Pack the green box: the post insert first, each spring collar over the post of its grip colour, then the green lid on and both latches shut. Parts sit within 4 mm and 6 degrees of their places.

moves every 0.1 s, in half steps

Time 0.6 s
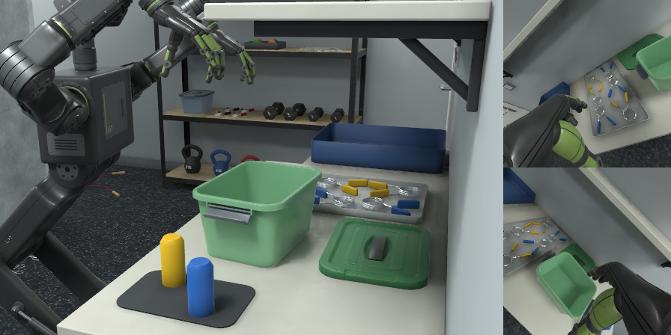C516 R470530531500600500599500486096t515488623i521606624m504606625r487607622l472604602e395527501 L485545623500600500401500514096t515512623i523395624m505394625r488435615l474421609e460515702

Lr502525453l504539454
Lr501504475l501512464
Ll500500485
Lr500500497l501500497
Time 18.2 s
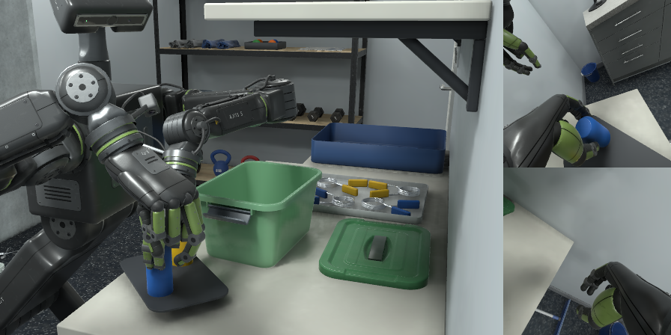C516 R477574408500600500590500457024t515527624i523566626m506566625r490540566l478539559e387554398 L463598457489599504506497600036t514480624i523428625m505428625r490457556l478458551e514546542

L500424500500480500500e488444499
L502408499500466500500e473404501
L502402499500456500500e457380505
L503404501500450500500e449386507
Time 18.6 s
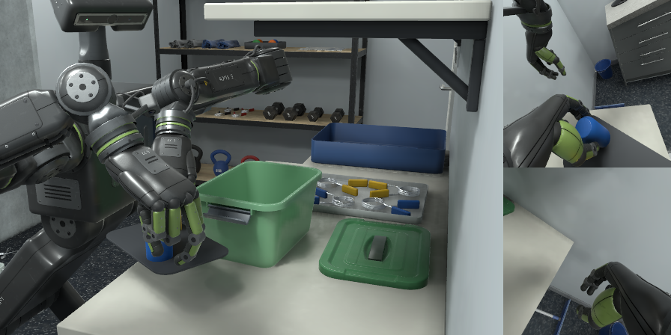C516 R477574408500600500590500457024t515527624i523566626m506566625r490540566l478539559e387554398 L464580456489599501483497598036t514480624i523428625m505428625r490457556l478458551e509528543

L510412510501448502500e451402515
L520424525503448501500e457418525
L531438542502448499500e470438537
L539450556502448499500e480452544
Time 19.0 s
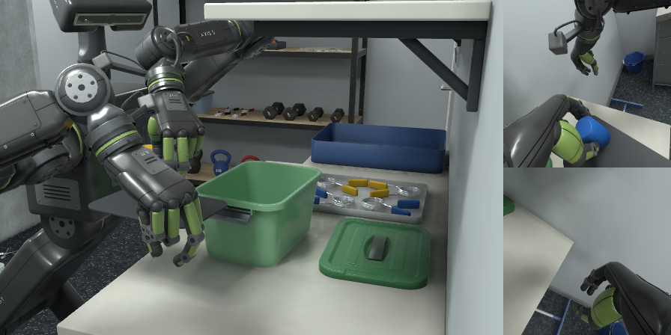C516 R477574408500600500590500457024t515527624i523566626m506566625r490540566l478539559e387554398 L468564460488599497446496584036t514480624i523428625m505428625r490457556l478458551e500509549

L548466570502448499500e490460553
L554478580502450499500e493468560
L559482586502450499500e496474565
L558486587503450501500e497480563
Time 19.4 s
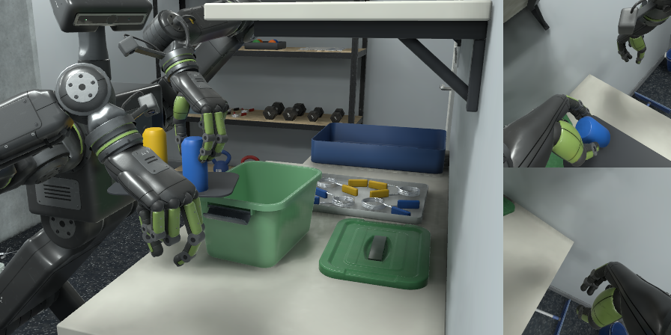C516 R477574408500600500590500457024t515527624i523566626m506566625r490540566l478539559e387554398 L480558477491599493418496557036t514480624i523428625m505428625r490457556l478458551e499502563

L560490588503448501500e497484563
L560496588504450500500e498490560
L562498587503450501500e497494558
L564502586503448501500e499498557
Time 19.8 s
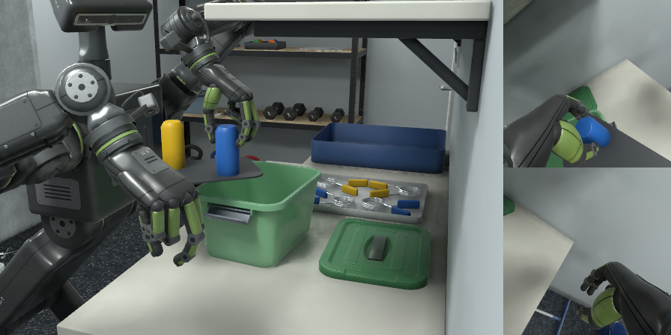C516 R477574408500600500590500457024t515527624i523566626m506566625r490540566l478539559e387554398 L493557496493599491402495522036t514480624i523428625m505428625r490457556l478458551e498500578

L564508586503448501500e500502552
L563510584501448502500e498502551
L564512582501448502500e492500549
L564516582501448502500e494504544
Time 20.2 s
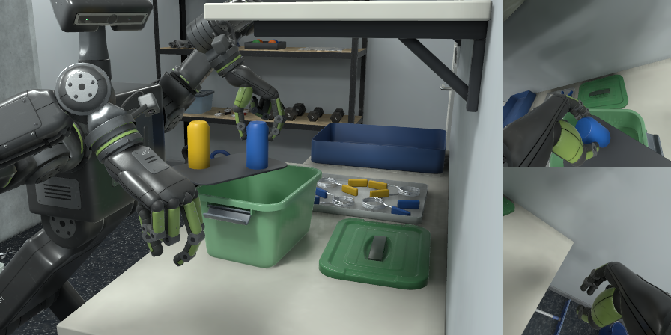C516 R477574408500600500590500457024t515527624i523566626m506566625r490540566l478539559e387554398 L507560514496599489402494482036t514480624i523428625m505428625r490457556l478458551e497500589

L559514577500452500500
L553514569500456500500
L539516552500468500500
L524514533500480500500
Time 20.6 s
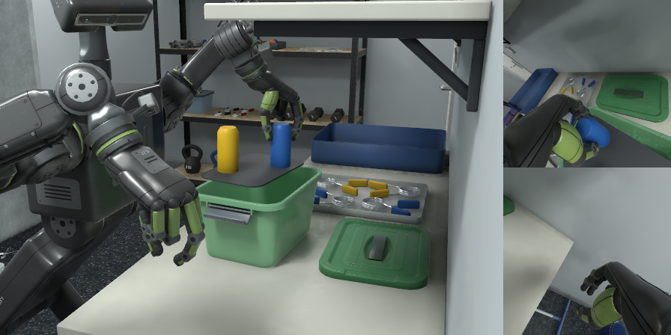C516 R477574408500600500590500457024t515527624i523566626m506566625r490540566l478539559e387554398 L518564528499599488412494452036t514480624i523428625m505428625r490457556l478458551e498503597

L510508515502490499500
hold
hold
hold
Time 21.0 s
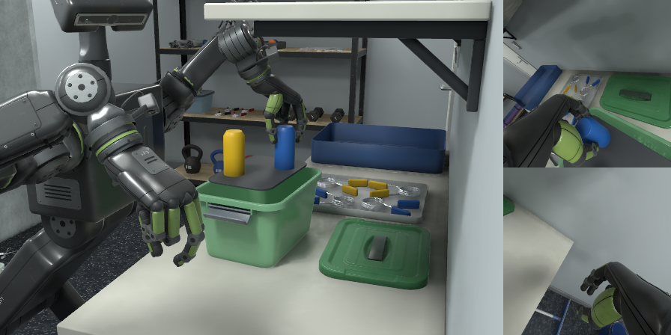C516 R477574408500600500590500457024t515527624i523566626m506566625r490540566l478539559e387554398 L520565530500599489415495448036t514480624i523428625m505428625r490457556l478458551e498503597

L500516504498500501500
L500536504
L501556502498498501500
L501568502e520516483
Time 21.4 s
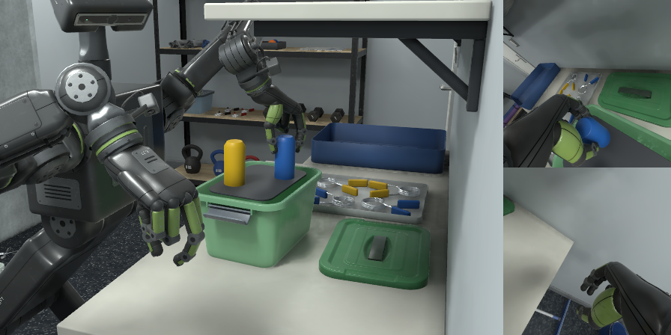C516 R477574408500600500590500457024t515527624i523566626m506566625r490540566l478539559e387554398 L520573530500599488415494448036t514480624i523428625m505428625r490457556l478458551e501506597

L501574502
L499574503
L499572503
L499566503500498500500
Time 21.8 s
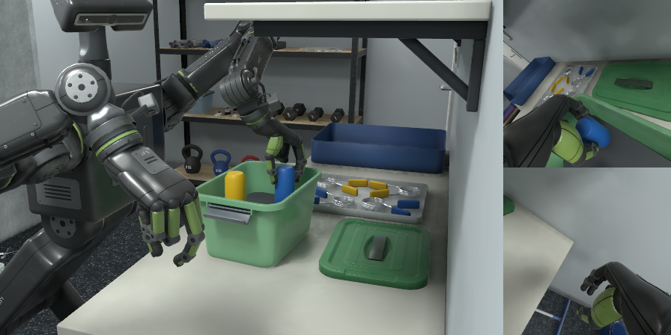C516 R477574408500600500590500457024t515527624i523566626m506566625r490540566l478539559e387554398 L520590530500599488415494447036t514480624i523428625m505428625r490457556l478458551e507511592

L498552501
L498538501e513514482
L499518503e505504493
hold
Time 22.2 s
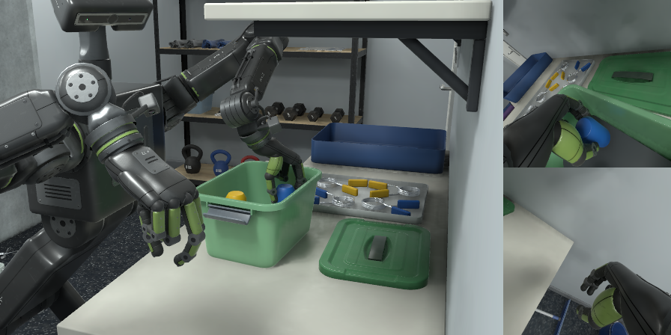C516 R477574408500600500590500457024t515527624i523566626m506566625r490540566l478539559e387554398 L520599530500599488416494447036t514480624i523428625m505428625r490457556l478458551e510514588

Lt505465488
L499498503498500501500
hold
L497508504
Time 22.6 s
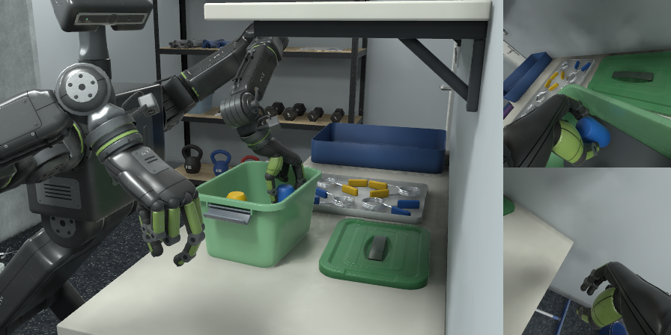C516 R477574408500600500590500457024t515527624i523566626m506566625r490540566l478539559e387554398 L520599530500599488416494447036t515480624i523428625m505429625r490457556l478458551e510515588

L497518504499500498500
L497520504
L499518503
L499514503
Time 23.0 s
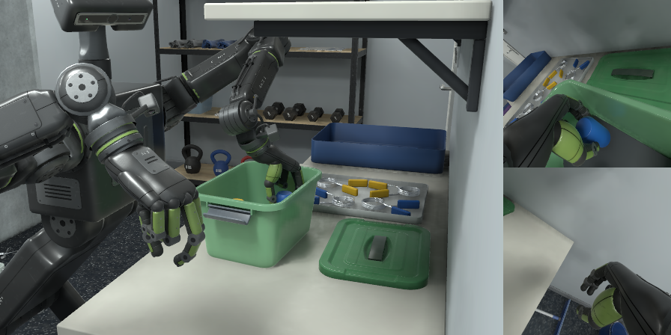C516 R477574408500600500590500457024t515527624i523566626m506566625r490540566l478539559e387554398 L520604530501599488416494447036t515480624i523428625m505429625r490457556l478458551e512517587

L499508503
L499502503
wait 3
L499500503t502473493i498514497m501512497
Lt501491498i499505499m500504499
Lt500501500i500499500m500499500
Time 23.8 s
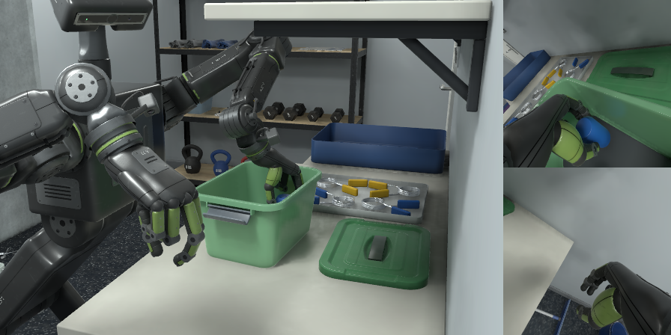C516 R477574408500600500590500457024t515527624i523566626m506566625r490540566l478539559e387554398 L519605530501599488416494447038t515481624i523427625m506428625r490457556l478458551e512518586

Lt500503500i500497500m499497500
Lt500504500i500495500m500495500
Lt500507500i500491500m500491500r500501502l501502502
Lt500506500i500495500m501494500r500502506l500501503
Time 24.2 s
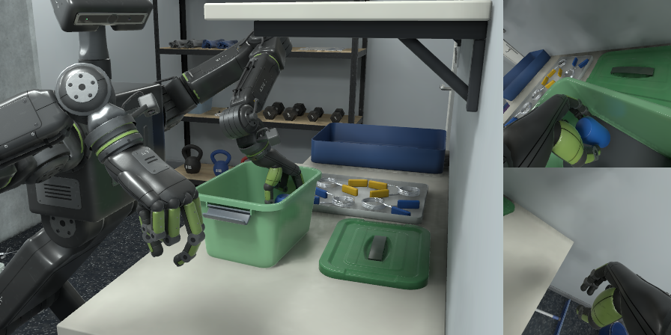C516 R477574408500600500590500457024t515527624i523566626m506566625r490540566l478539559e387554398 L519605530501599488416494447051t515487624i523420625m505421625r490458557l478459552e512518586

Lt500502500r500501504l501502506
L499494503r500501503
L499478503r500500502l500500503
L499458503l500500502
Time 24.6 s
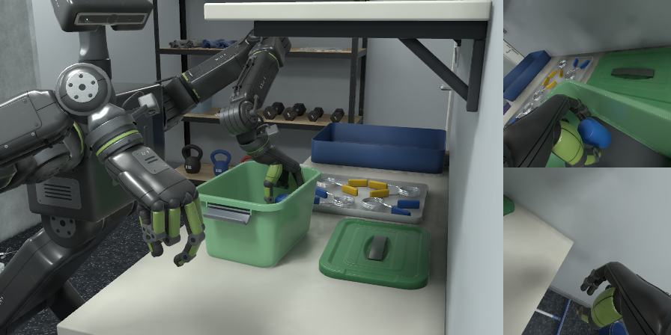C516 R477574408500600500590500457024t515527624i523566626m506566625r490540566l478539559e387554398 L520602530501599487416494447053t515487624i523420625m506419625r490459562l478460557e512517587

L498432501r500500502l500500502e473466521
L499412503t500499500r500501504l501501502e465458528
L506404506t501494500i500503500m500502500r500501502l501500501e465464537
L520408512501500502500t500495500i500505500m500504500r500501502e470474538
